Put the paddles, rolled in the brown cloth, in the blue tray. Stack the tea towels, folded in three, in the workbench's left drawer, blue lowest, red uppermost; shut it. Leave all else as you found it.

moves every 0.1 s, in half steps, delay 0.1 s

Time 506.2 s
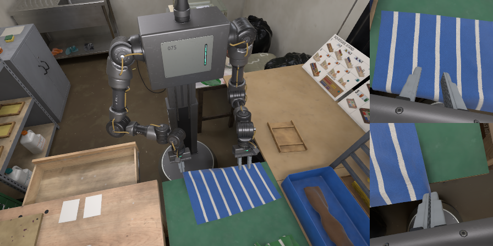C551 R487747369508592462403500477002e408694409 L564733362506586450401500489036e577700462

L424496438488504499500e546484424
L428504439490504500500e513488421
L430512439492502500500e486492425
L430516437492502500500
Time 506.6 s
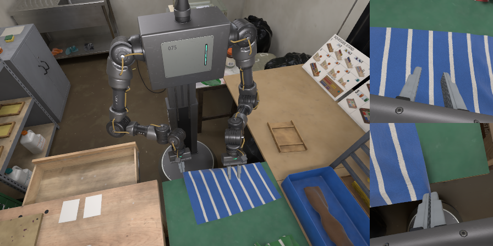C551 R487747369508592462403499477002e408694409 L549734348505582443400500492036e582697445

L432516436492502500500
L434516436494502501500
L432516436494502499500
L430516435494500499500
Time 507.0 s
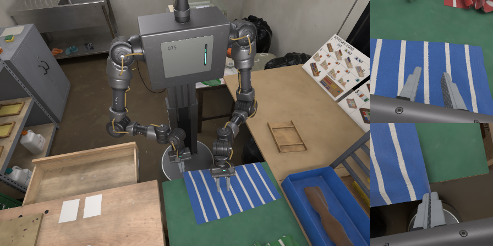C551 R487747369508592462403499477002e408694409 L536737336505579439400500492036e575696434

L432514438494500501500
L432514438494502501500
L432516436492502500500
L432516436492502500500
